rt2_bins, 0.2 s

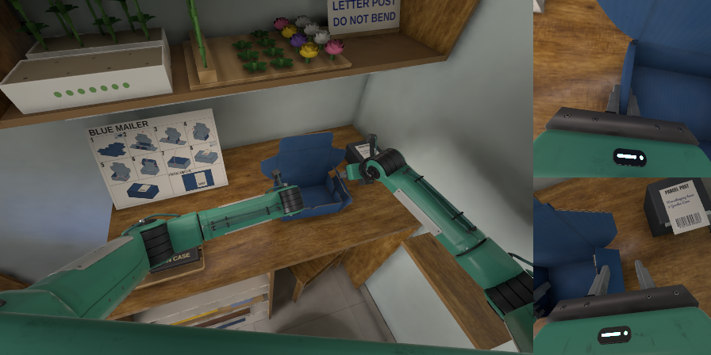R 702 -254 120, 56 14 -82, 25 -97 0, 48. L 633 -5 23, 54 15 -83, 25 -97 -1, 9. Base. Camera 133 4 744, 65 4 -76, 7 -100 0

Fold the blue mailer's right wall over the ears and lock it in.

0 125 142 124 128 128 128 87 128 128 128 128 128 128 237 128 128 128
